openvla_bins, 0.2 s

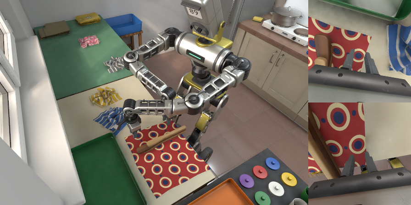R 70 106 1130, 0 70 72, -49 -63 61, 29. L -111 166 1057, 0 70 72, -49 -62 61, 29. Base. Camera 919, 0 -70 -72

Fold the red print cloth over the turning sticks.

128 130 130 128 128 128 67 127 134 135 128 128 128 67 128 128 128
